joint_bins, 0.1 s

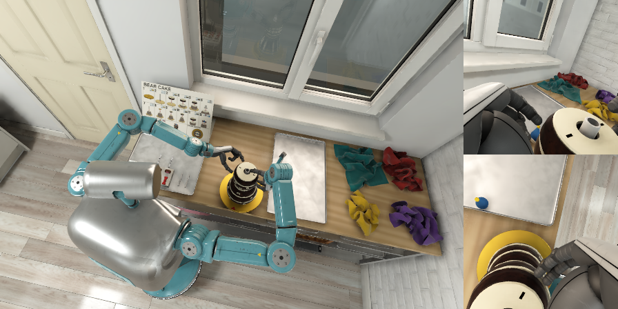R joints 145 77 -116 107 115 -94 138, 441 -341 290, 23 75 -62, -18 -59 -78, 59, tips 15 10 124, 24 84 126, 6 84 125. L joints 112 3 -105 92 43 -22 136, 474 -235 259, -25 -81 -53, -96 29 0, 45, tips 15 -6 124, 15 -88 125, 6 -44 75. Torso joints 257. Base. Camera -27 -366 1263, 47 15 -87, 42 -91 7

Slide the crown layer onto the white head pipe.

128 128 128 129 128 128 129 158 128 128 128 128 128 128 128 128 128 129 127 127 128 130 129 127 120 128 128 128 128 128 128 128 128 128 128 128 128 128
